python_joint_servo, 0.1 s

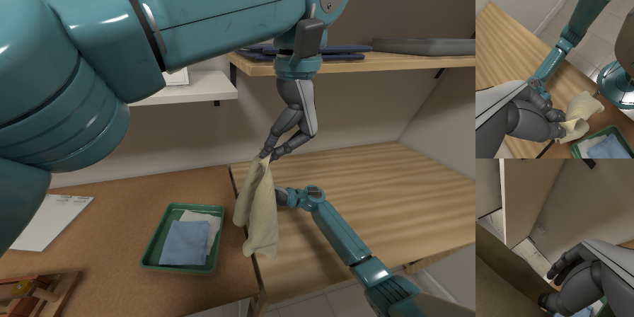R joints 20 23 -10 90 116 -69 1, 444 -103 194, -42 91 0, 90 42 12, 25, tips 15 27 125, 21 67 125, 4 67 125. L joints 129 -23 -88 47 119 -100 -22, 389 -125 410, 5 57 -82, 8 81 58, 0, tips 14 -43 125, 21 -51 126, 4 -49 125. Torso joints 284. Base. Head -12 38. Camera 162 -18 592, 77 -16 -62, -21 -98 0
right.servo_j([0.349, 0.406, -0.172, 1.572, 2.029, -1.199, 0.023])
right.gripper.move(0.025)
right.move_thumb(0.015, 0.027, 0.125)
right.move_index(0.021, 0.067, 0.125)
right.move_middle(0.004, 0.067, 0.125)
left.servo_j([2.256, -0.393, -1.533, 0.828, 2.075, -1.743, -0.379])
left.gripper.move(0.000)
left.move_thumb(0.014, -0.043, 0.125)
left.move_index(0.021, -0.051, 0.126)
left.move_middle(0.004, -0.049, 0.125)
torso.move(0.284)
base.move(0.000, 0.000, 0.000)
head.move(-0.209, 0.664)

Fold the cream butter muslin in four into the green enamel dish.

right.servo_j([0.346, 0.402, -0.175, 1.576, 2.024, -1.194, 0.022])
right.gripper.move(0.015)
right.move_thumb(0.015, 0.033, 0.125)
right.move_index(0.021, 0.063, 0.125)
right.move_middle(0.004, 0.062, 0.125)
left.move_thumb(0.019, -0.076, 0.109)
left.move_index(0.019, -0.028, 0.115)
left.move_middle(0.005, -0.040, 0.119)
head.move(-0.212, 0.664)
